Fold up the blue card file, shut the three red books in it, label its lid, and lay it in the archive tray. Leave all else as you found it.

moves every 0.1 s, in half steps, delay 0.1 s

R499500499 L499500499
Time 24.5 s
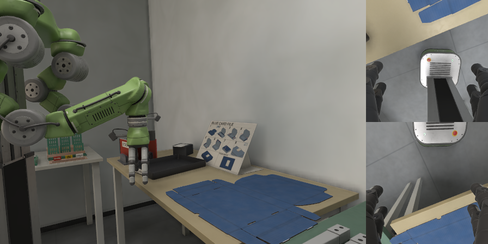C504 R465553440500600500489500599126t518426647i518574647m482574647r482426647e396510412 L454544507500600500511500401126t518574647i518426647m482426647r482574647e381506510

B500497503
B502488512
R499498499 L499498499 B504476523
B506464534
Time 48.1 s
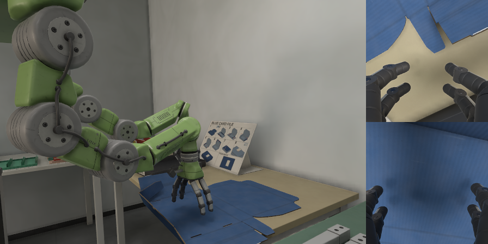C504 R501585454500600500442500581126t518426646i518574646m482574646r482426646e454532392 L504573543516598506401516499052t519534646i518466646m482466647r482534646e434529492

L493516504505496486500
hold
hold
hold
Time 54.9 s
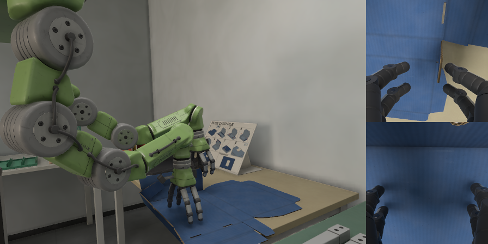C504 R500589454500600500451500587126t518428647i518573647m482573647r482428647e454534392 L518574514513599503452504587052t518534646i518466646m482466647r482534646e441528481

R536504526 L529512551521502484500
R527518518500502500500 L544498529514500483500
R514534508r500500499 L526496511
R503532500
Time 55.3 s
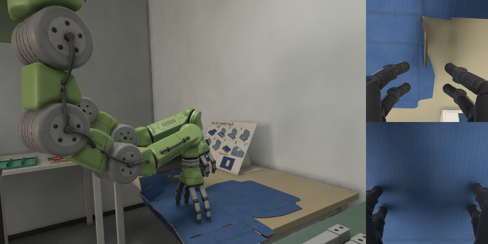C504 R506593459499600499453500588126t518426646i518574646m482574646r482426647e459533398 L524575523522597512453500588052t518534646i518466646m482466647r482534646e441528482

R497518497501500499500
Rt500500501i500499501
Rr500501501 L503500500
Rt501501501
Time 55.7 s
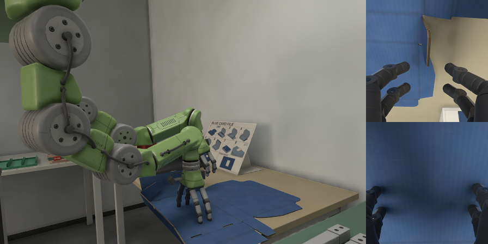C504 R506593459500600500453500588126t518425646i518574647m482574646r482425646e459534398 L524575522522597513453500588052t518534646i518466646m482466647r482534646e442528482

Rt501502501 L504502499t500495500i500505500m500505500r500495500
Rr500502501 L508502497499502499500
Rr500503501 L508500497t500495500m500505500
Rm500500501 L504500499500502500500t500495500i500505500m500505500r500495500
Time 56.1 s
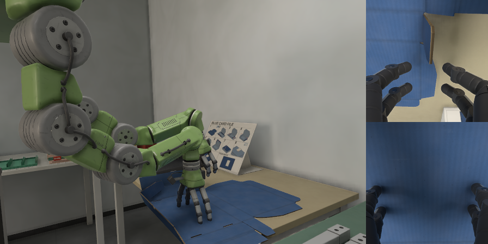C504 R506593459500600500453500588126t519425646i518574647m482574646r482425646e459534398 L525575522523597512453500588043t518529647i518470646m482470647r482530646e442527482

Rt500503501r500503502 Lt500495500i500505500m500505500r500495500
L500500500t500495500i500505500m500505500
Lt500495500i500505500m500505500r500496500
Rr500503501 Lt500495500i500505500m500505500r500496500
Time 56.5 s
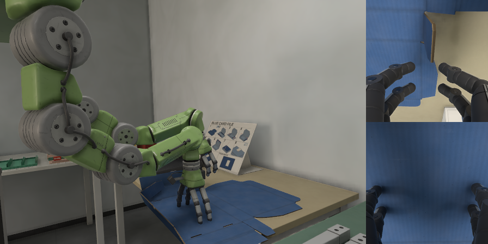C504 R506593459500600500453500588126t519425646i518574647m482574647r482425647e459534398 L526575522523597512454500589032t518523646i518476646m482476647r482525646e442527482

Rt500503501 Lt500495500i500505500m500505500r500496500
Rr500504501 Lt500495500i500505500m500505500r500496500
Rm500500499 Lt500495500i500505500m500505500r500496500
Lt500495500i500505500m500505500r500496500
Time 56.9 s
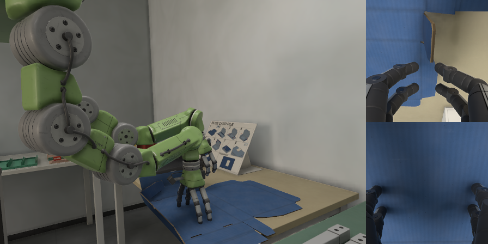C504 R506593459500600500453500588126t518425646i518574647m482574647r482426646e459534398 L526575522523597512454500589020t518517646i518481646m482481647r482521646e442527482

Ri500499500 Lt500495500i500505500m500505500r500496500
Rt500504501 Lt500495500i500505500m500505500r500496500
Lt500495500i500505500m500505500r500496500
Lt500495500i500505500m500505500r500496500
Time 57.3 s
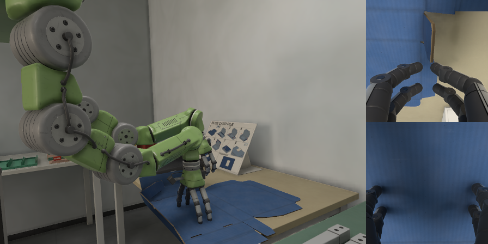C504 R506593459500600500453500588126t519425646i518575646m482574646r482425646e459534398 L526576522523597512454500589008t518511646i518487646m482487647r482516646e442527482

Rt500504502m500500501 Lt500495500i500505500m500505500r500496500
Lt500495500i500505500m500505500r500496500
Ri500498501r500504502 L499500499i500505500m500505500r500496500
L493500496i500505500m500505500r500496500
